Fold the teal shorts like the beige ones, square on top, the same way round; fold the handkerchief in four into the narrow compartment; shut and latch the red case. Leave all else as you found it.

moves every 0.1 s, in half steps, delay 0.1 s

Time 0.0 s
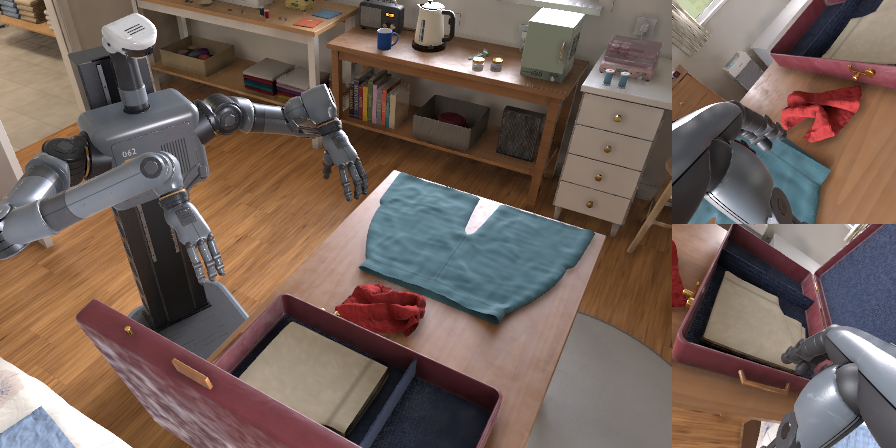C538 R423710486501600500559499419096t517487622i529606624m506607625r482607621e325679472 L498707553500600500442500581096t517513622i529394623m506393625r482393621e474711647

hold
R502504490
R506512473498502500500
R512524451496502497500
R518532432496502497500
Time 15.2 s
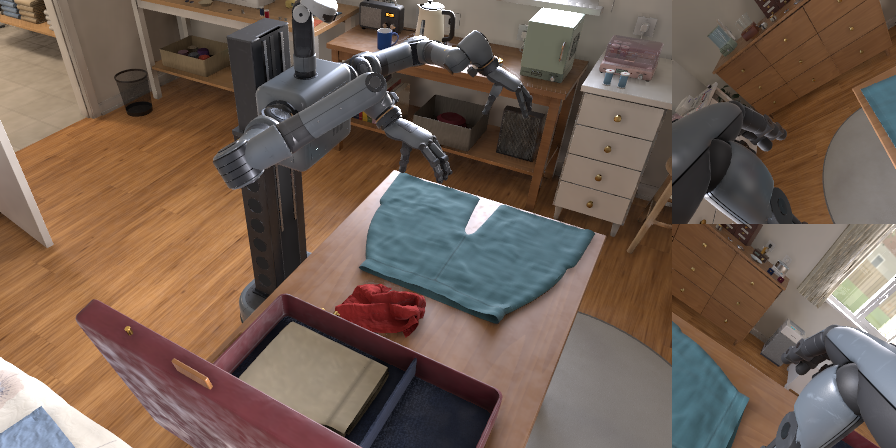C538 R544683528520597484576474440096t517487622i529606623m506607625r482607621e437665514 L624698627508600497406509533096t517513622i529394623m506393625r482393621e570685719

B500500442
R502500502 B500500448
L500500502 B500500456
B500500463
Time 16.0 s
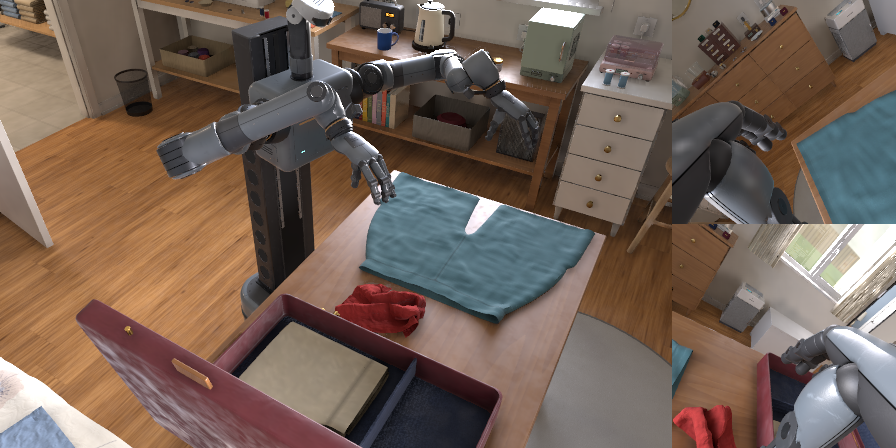C538 R517683513516597480560474424096t517487622i529606623m506607625r482607621e410665523 L617698592507600495416509553096t517513622i529394623m506393625r482393621e585684694

R502500500
hold
hold
hold
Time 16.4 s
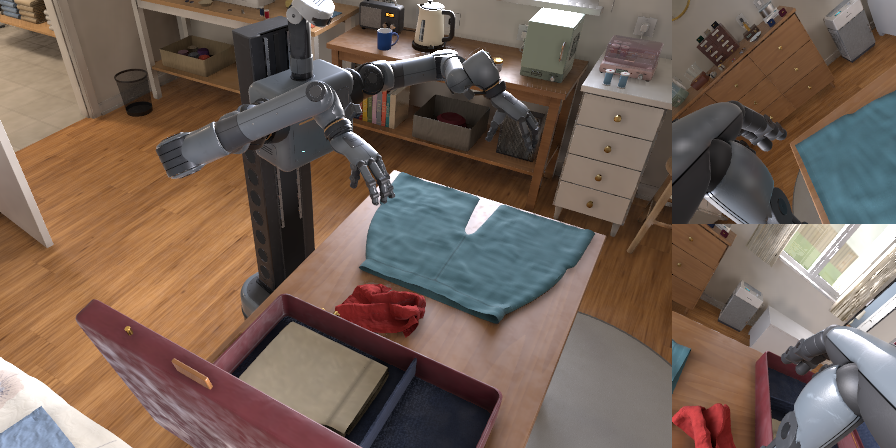C538 R517683513516597480560474424096t517487622i529606623m506607625r482607621e409665523 L617698591507600495416509553096t517513622i529394623m506393625r482393621e585684693

hold
B504500500
B516500500
B529500500
B534500500
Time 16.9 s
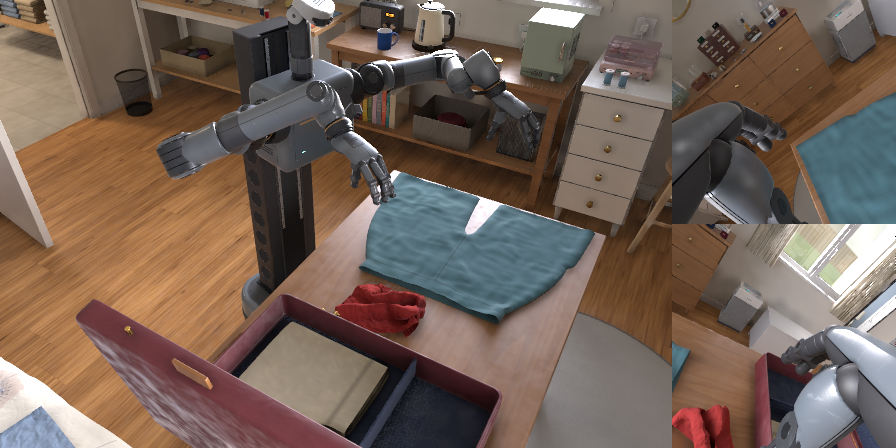C538 R519682511516596479560474424096t517487622i529606623m506607625r482607621e413665519 L619697589508600495416509553096t517513622i529394623m506393625r482393621e589684688

B526500500
hold
hold
hold
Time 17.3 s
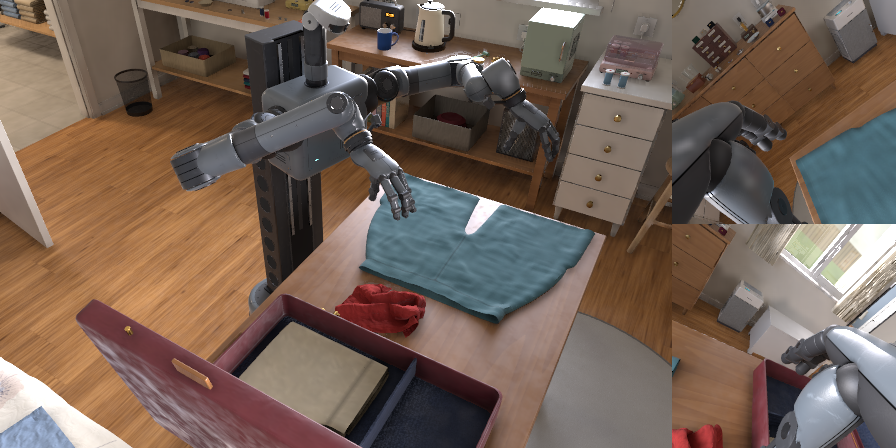C538 R527684502515597480560475424096t517487622i529606623m506607625r482607621e418665514 L627699580506600496416508553096t517513622i529394623m506393625r482393621e594684683

hold
hold
hold
hold
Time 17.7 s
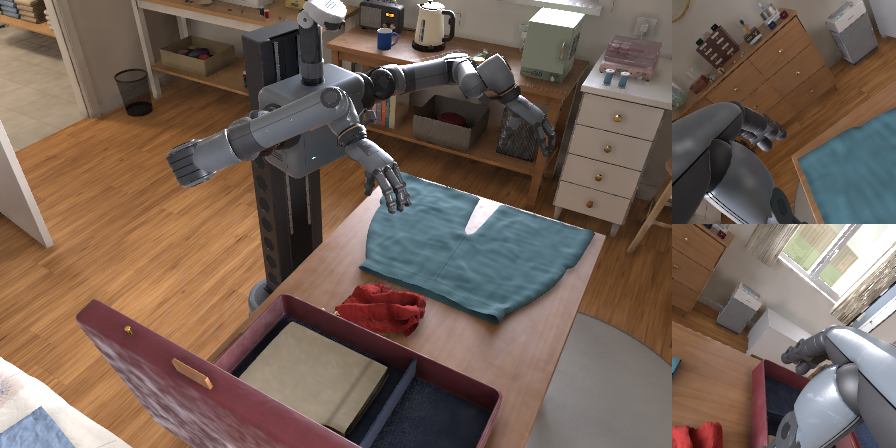C538 R526683504516597480560474424096t517487622i529606623m506607625r482607621e418665514 L626698582507600495416508553096t517513622i529394623m506393625r482393621e594684683

hold
hold
hold
R515512495502498502500t500503501i500497501m500496500r500496500 L511510494t500497501i500503501m500504500r500504500
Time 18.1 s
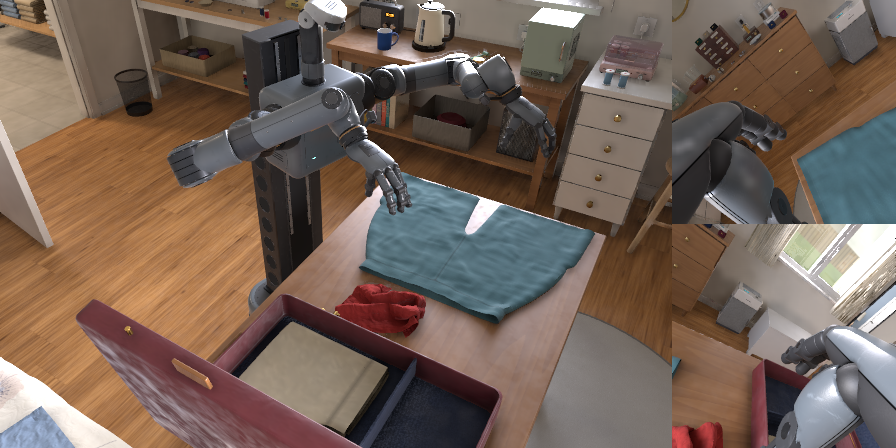C538 R525683504516597480560474424096t517487622i529606623m506607625r482607621e418665514 L625698582507600495416509553096t517513622i529394623m506393625r482393621e594684683

R530524492504496503500t500509502i499491501m500491500r501491500 L520518494t500491502i499509501m500509500r501510500
R547538489504494503500t500511501i499489501m500488500r501488500 L531528490502500502500t500489501i499511501m500512500r501512500
R560550486503492505500t500511501i499488500m500488500r501488500 L540534486t500489501i499512500m500512500r501512500
R566554485505490505500i500497500m500499500r500494500 L542540484502500502500i500503500m500501500r500505500
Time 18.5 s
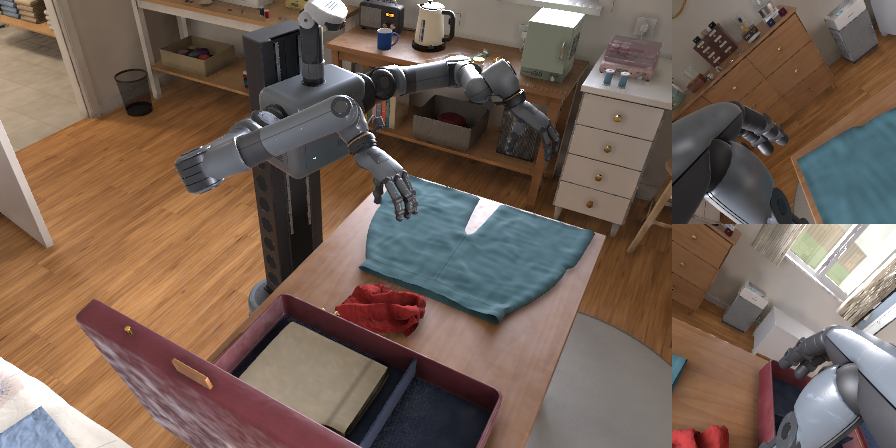C538 R533689502514597482563477426082t517497624i528595625m506596625r483596621e427670509 L630702580506600496416507553082t517503624i528405625m506404625r483404621e595687681

R564552484505490505500t500509501i500495501m500498500r500495500 L542540486t500491501i500505501m500502500r500505500
R562552486505490505500t500501500i500498500m500497500r500498500 L540538486502502502500t500499500i500502500m500503500r500502500
R564552486505490503500t500502500i500497500m500495500r500497500 L540536486t500498500i500503500m500505500r500503500
R564552484505490503500t500501499i500498499m500495500 L542538484t500499499i500502499m500505500
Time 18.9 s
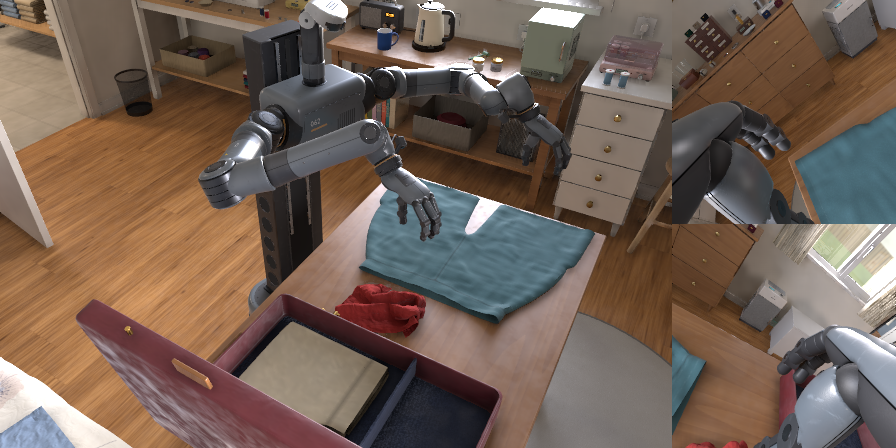C538 R547701499511599487569484430070t517504624i527590625m506592625r484590621e439676506 L640711577504600497416505554070t517496624i527410625m506408625r484410621e596692676

R564554484505490505500t500499500i500501500m500499500 L542540484502500500500m500503500
R564552484505492505500t500513500i499493500m500495500 L542538486502500502500t500490500i500506500m500504500
R564552486505492505500t500501500i500499500m500499500 L542538486t499500500i500500501m500501500
R564552486504490503500t500506500i500496500m500498500 L540538486500500502500t500502500i500499500
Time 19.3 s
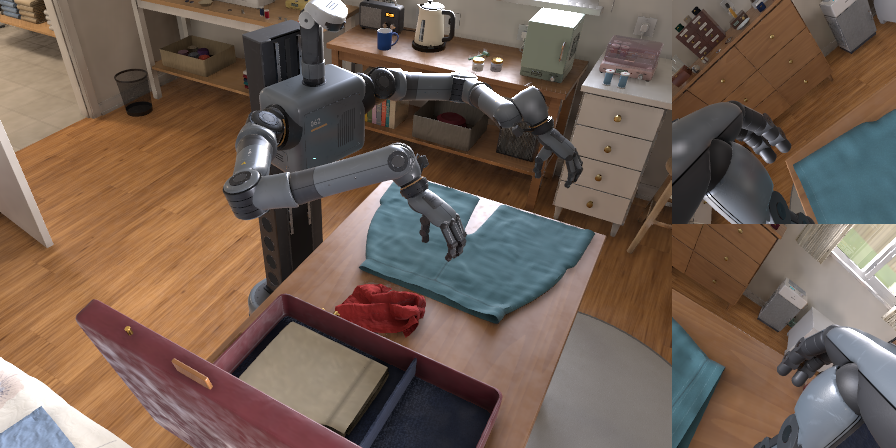C538 R561713495507599492575490434060t517510624i527586625m506587625r484588621e453682505 L649719573503600498416503554060t517491624i527415625m506413625r484411621e597696670

R564552484504490503500t500495499i500503500m500501500 L540538486502500502500m500499500
R564552484505490503500 L542538486
R564554484505490505500 L542538486502500500500t500501500
R564554484505492505500t500498500 L540538486
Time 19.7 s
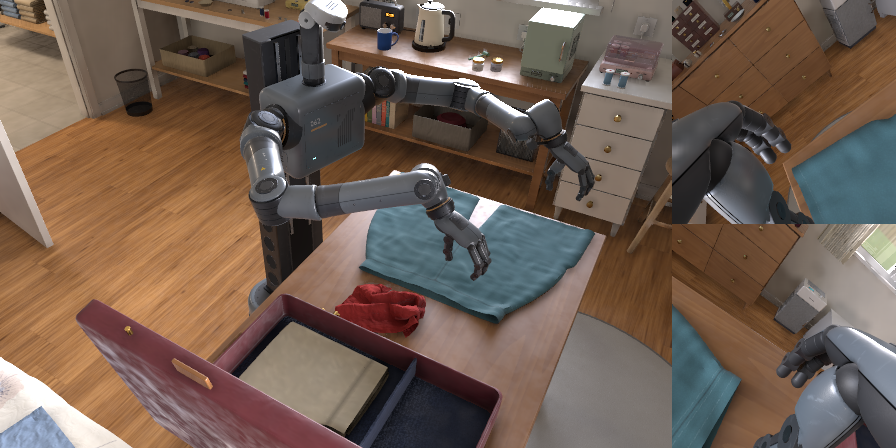C538 R575724492503600496580495440064t517507623i527588625m506588625r484588621e466687508 L658727570501600499416501554065t517494624i527412625m506412625r484411621e598700663

R562550486505492503500 L540538486500500502500
R551540490504492501500 L533530488
R536528491502494500500 L522520492500502500500
R517514495 L509508496
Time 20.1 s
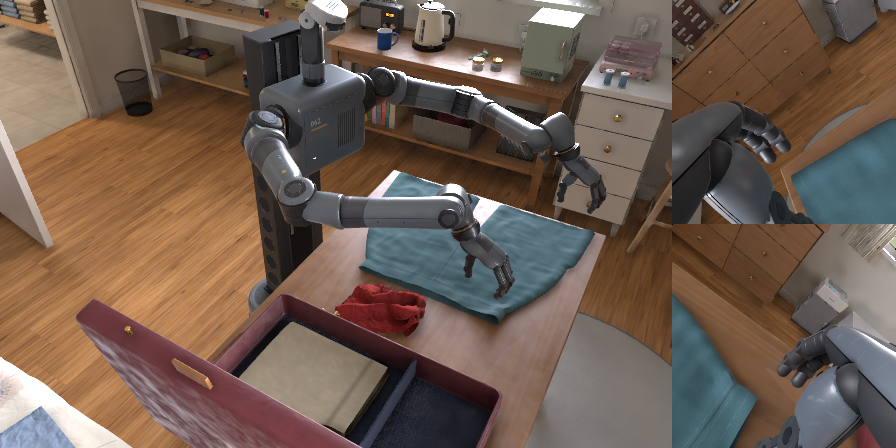C538 R587735490500600500583500445066t517505623i527588625m506588625r484588621e479691513 L666735567500600500416500555066t517495624i527412625m506412625r484411621e598702657

R504502499500500500500
hold
L500500502
hold
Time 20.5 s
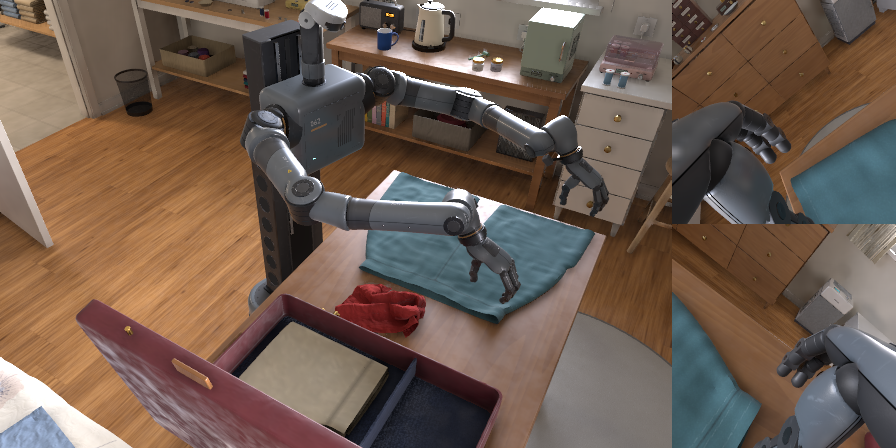C538 R589735489500600500584500445066t517505624i527588625m506588625r484588621e480691513 L666735567500600500417500555066t517495624i527412625m506412625r484411621e598702656

hold
R505514503t500501500i500501500r500497500 L505514495i500501500r500503500
R513532507t500507500i500498500m500498500 L512530490t500494500i500504500m500502500
R520550510t500503500i500499500r500498500 L520548484t500498500i500503500r500502500
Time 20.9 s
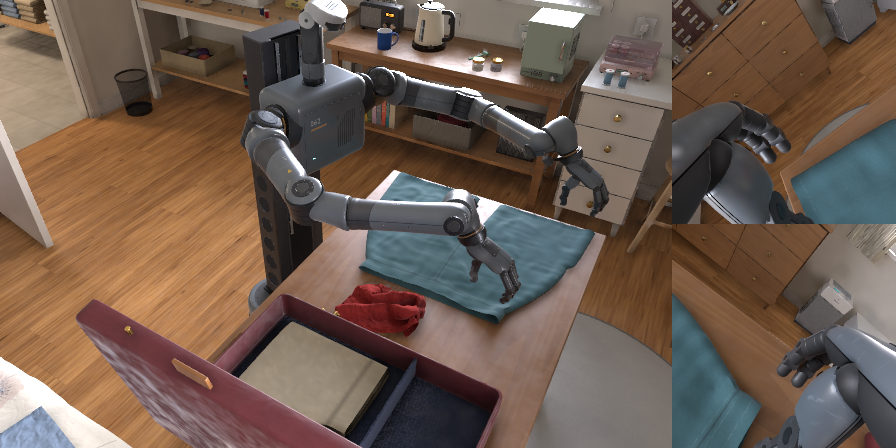C538 R589736490500600500584500445066t517505624i527588625m506588625r484588621e480691514 L667737566500600500417500555066t517495624i527412625m506412625r484412621e598702656

R524556511t500504500i500499500r500499500 L522556480t500496500i500503500r500501500
R518554510t500511500i500494500m500496500 L518552483t499500500i500500501m500501500r500501500
R511544506t500499500i500498500m500499500 L510544490t499500500i500499500
R505534503 L503536496t500501500
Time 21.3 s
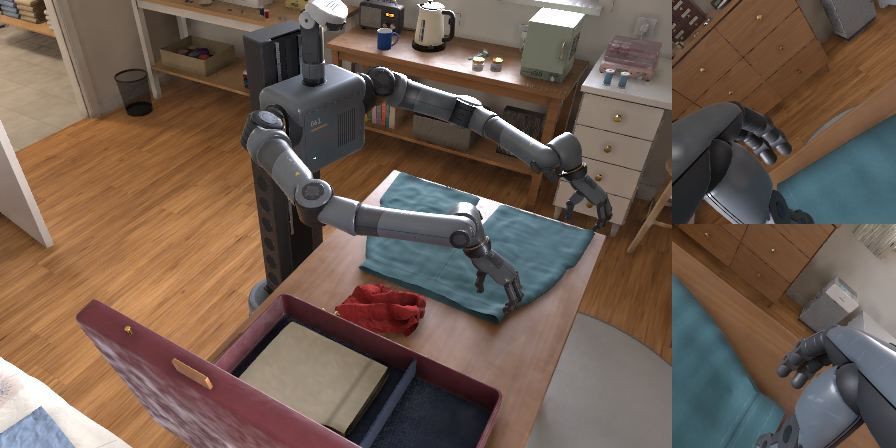C538 R594749492499600500584501445053t517515624i527584625m506584625r484585621e485696517 L672749563500600500417500555060t517491624i527415625m506414625r484414621e597707648

R502528502 L500530500
R500524502 L500524500
R500520500 L500518500
R500512498 L500512500
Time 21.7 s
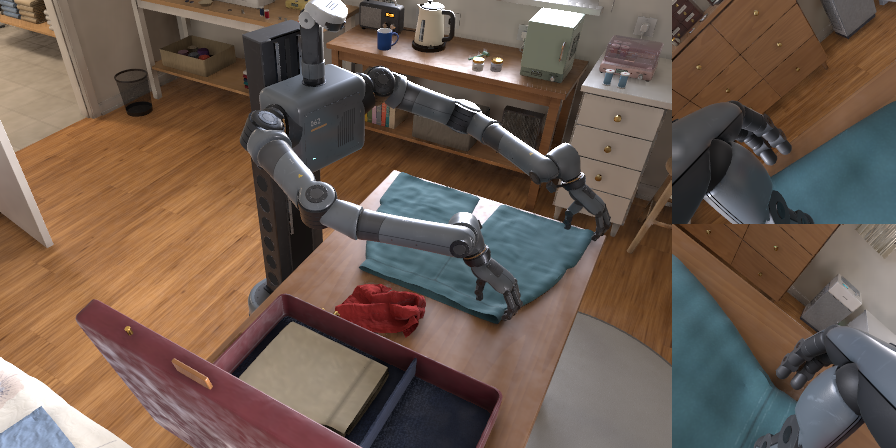C538 R595755492500600500584500445059t517509624i527585625m506585625r484585621e486698519 L672755562500600500416500555060t517492624i527415625m506414625r484415621e596709648

R498506500 L500506500
hold
hold
hold
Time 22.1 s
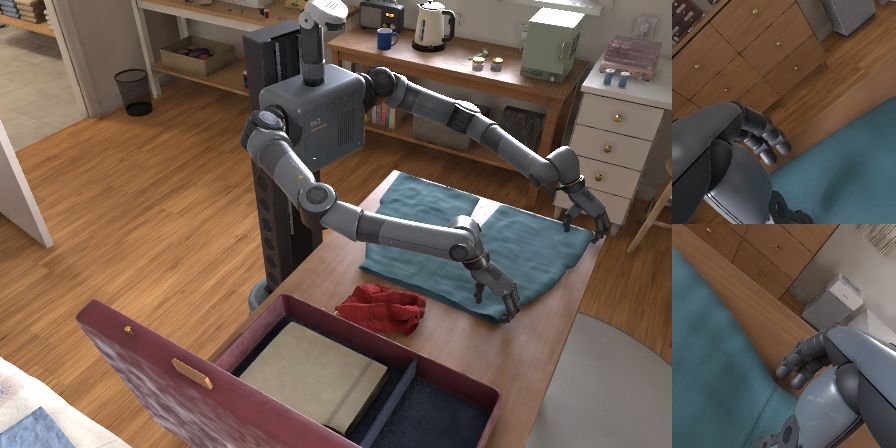C538 R594756492500600500584500445059t517509624i527585625m506585625r484585621e486699519 L672756562500600500416500555061t517492624i527415625m506414625r484415621e596709647

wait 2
R500502500 L500502500
R500504500 L500504500
R502508500 L498508500
R502510500 L500510502
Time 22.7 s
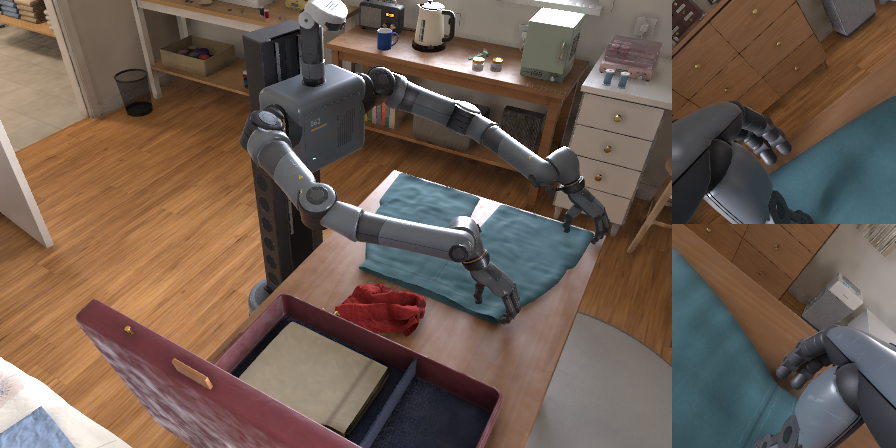C538 R595757492500600500584500445059t517509624i527585625m506585625r484585621e486699519 L672757562500600500416500555061t517492624i527415625m506414625r484415621e596710647

R500512500 L500512502
R498510498 L500512500
R500508498 L498510500
R500508500 L498512500
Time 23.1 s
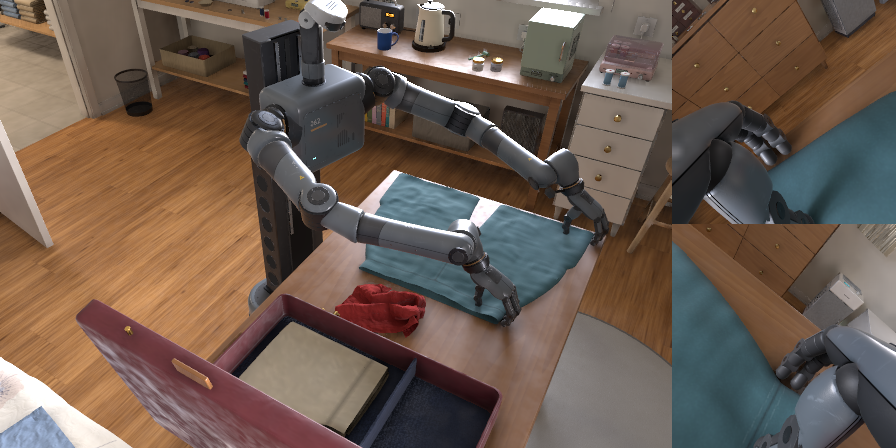C538 R595759492500600500584500445059t517509624i527585625m506585625r484585621e487700520 L672758562500600500416501555061t516492624i527415625m506414625r484415621e595710647

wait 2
Rt500499500 Lt501500500
hold
Rt500502500i500498500m500497500r500497500 Lt501497500i500503500m500503500r500503500
R498504500t500505500i500496500m500495500r500495500 L498508502t500495500i499505500m500505500r500505500
R496502501m500495500r500495500 L495504503i500505500m500505500r500505500
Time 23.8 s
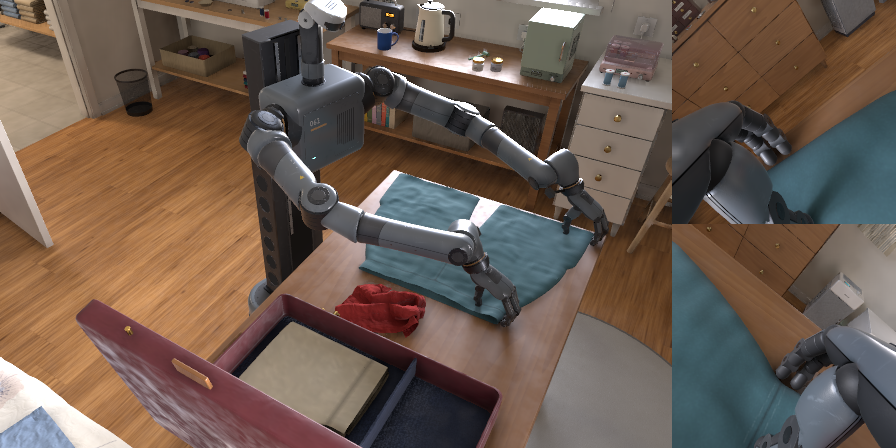C538 R595759492500600500584500445058t517510623i527584625m506583625r484584621e487700519 L672759562500600500416500555058t516491623i527416625m506416625r484416621e595710647

R496502501t500505500i500496500m500495500r500495500 L495502503t500495500i500505500m500505500r500505500e502496513
R495504503t500505500i500495500m500495500r500495500 L495502503t501495500i500505500m500505500r500505500
R493504503i500495500m500495500r500495500 L495504503i500505500m500505500r500505500
R493502503t500504500i500495500m500495500r500495500e491510496 L495504503t500496500i500505500m500505500r500505500
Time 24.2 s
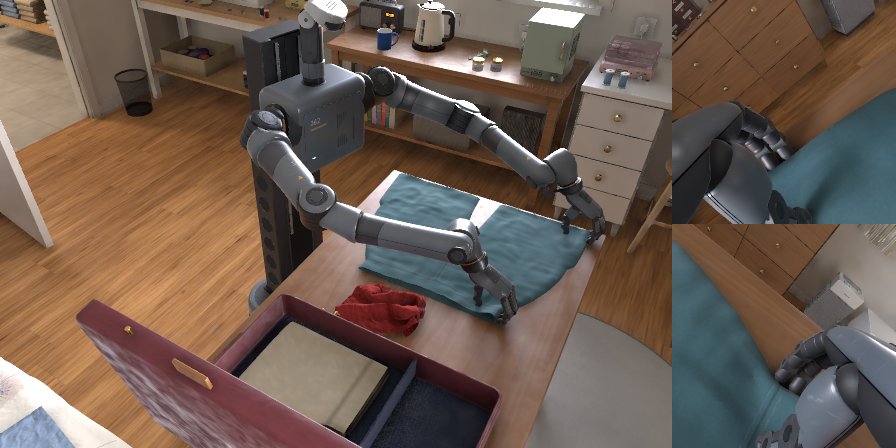C538 R594759493500600500584500445047t517514623i526578625m506577625r485577621e485700518 L671758563500600500416500555047t516486623i526423625m506422625r485423621e596710649

R495504503t500504500i499494500m500495500r500495500 L495504503t500496500i500505500m500505500r500505500
R495504503t500504500i499494500m500495500r500495500 L493504503t500496500i500505500m500505500r500505500
R493504503t500504500i499494500m500495500r500495500 L495504505t500496500i500505500m500505500r500505500
R493504503i499494500m500494500r500495500 L495504505t501496500i500505500m500505500r500505500
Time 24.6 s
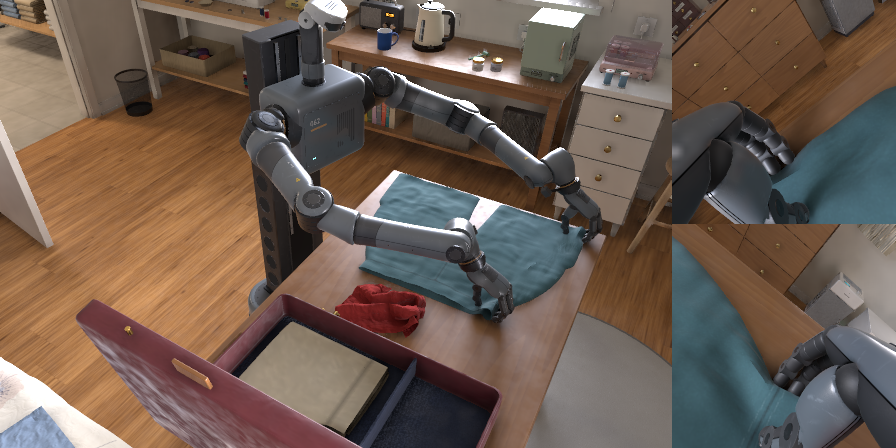C538 R592759494500600500584500445036t517519623i526572625m506571625r485571621e483701518 L669758564500600500416500555036t516481623i526429625m506429625r485429621e596710651

R495504503t500504501i499493500m500494500r500495500 L495504503t500496500i500505500m500505500r500505500
R495504503i499493500m500494500r500495500 L495504503t500497500i500505500m500505500r500505500
R493504503t500504500i499493499m500494499r500495500 L495504503t500497501i500505500m500505500r500505500
R493504503t500506500i499493500m500494500r500495500 L495502503t500497501i500505500m500506500r500505500
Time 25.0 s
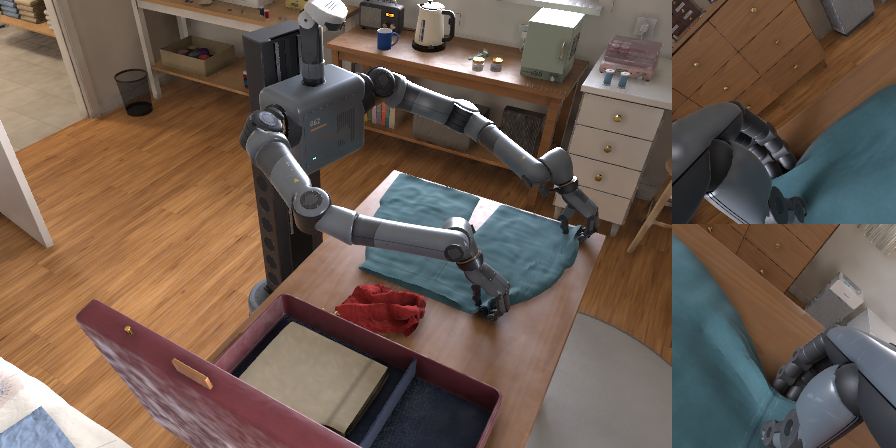C538 R591759494500600500584500445023t517524624i525564625m506564625r486565621e482701517 L668758565500600500416500555025t517476623i525435625m506435625r486435621e596710653

R493504503t500505500i499494500m500495500r500495500 L493504503t500496500i500505500m500506500r500505500
R493504503t500505500i499494500m500495500r500495500 L493504503t500495500i499505500m500506500r500505500
R493504503t500505500i499492499m500494500r500494500 L495504505t500495500i499506500m500506500r500505500
R495504503t500505500i499493499m500494500r501494500 L495504505t500496500i499506500m500506500r500506500
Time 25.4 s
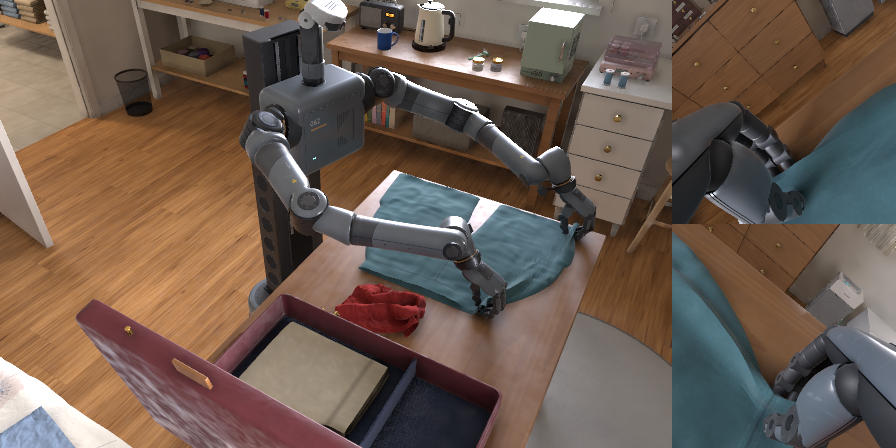C538 R590759495500600500584500445010t517530624i524557625m506557625r486558621e481701516 L667758565500600500416500555013t517471624i525441625m506442625r486442621e595711654

R495504503t500505500i499493499m500494500r501494500 L495504503t500495500i499506500m500506500r500506500
R495504503t500506499i499493498m500493499r501494500 L495504503t500495500i499507499m500506499r501506500
R496504501t500505499r501494500 Lt500495500i499507499m500507499r501506500
Rt501516496i499490497m500494497 Li499506499
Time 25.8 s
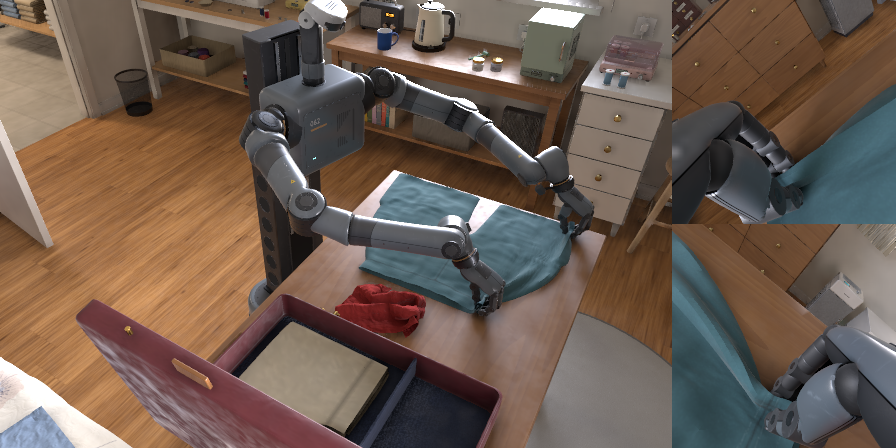C538 R589759496500600500584500445004t517532624i524553625m506553626r487551622e480701516 L666758566500600499416501555004t517468624i524447625m506447626r487449621e595711655

Rt503528489i499483493m500491494 Lt501485496i499509497m500506497
Rt505537483i498477490m500488493 Lt503471489i499516493m500510494
Rm500487493 Lt505462483i498521490m500513493
hold
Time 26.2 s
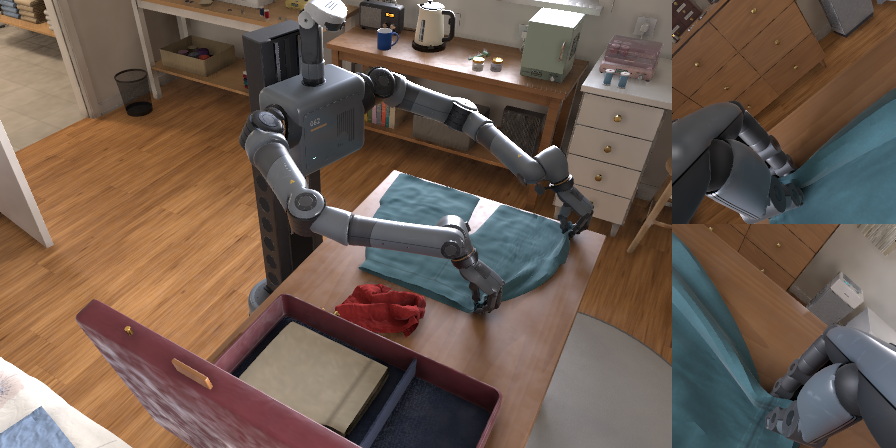C538 R589759496500600500584500445003t517533624i524551625m506554626r487548621e479701516 L666758566500600499417501555001t517466624i524449625m506449626r487452621e595711655

Rt505537483i498479490m500486493
Li498522490
Rm500485493
Lt505464483m500514493
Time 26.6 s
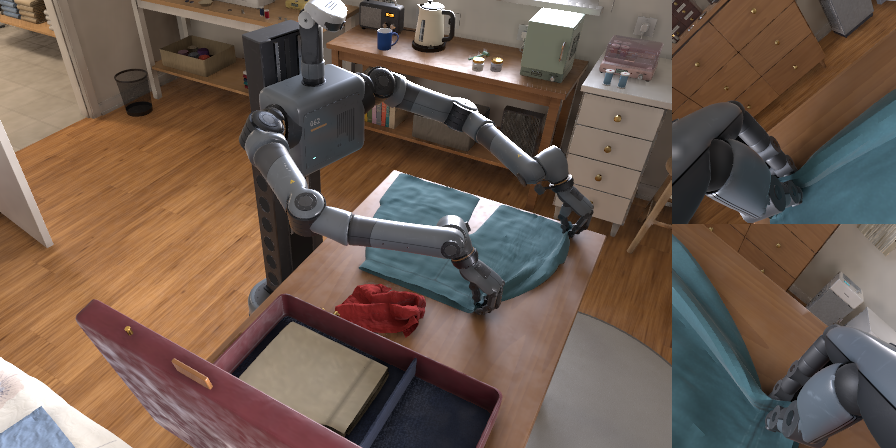C538 R589759496500600500584500445002t516533624i524550625m506554627r487548622e479701516 L666758566500600499417501555000t517466624i524450625m506449626r487452621e595711655

Lt505463483
Rt505538482i498478489m500485492
Li498522489
L502502502
R498498498t505538483 L500492502
R498488500 L498476502t505463482
R498478500 L496458501
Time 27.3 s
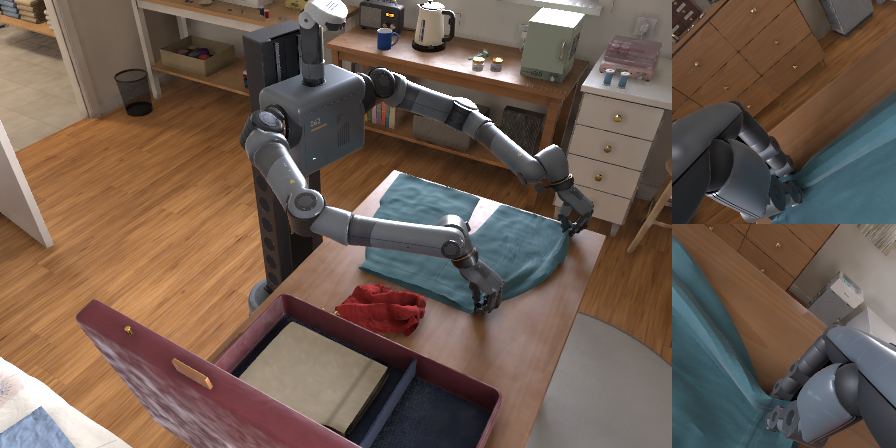C538 R589758496500600500584500445002t516533624i524551625m506554627r487548621e479701515 L666756566500600500416500555000t517466624i524449625m506450626r487452621e596710656

R496472501 L493446503
R493470505498500498500 L491446506
R493472507 L486448507498500498500
R491474506498500498500 L484448511499500496500e505476527
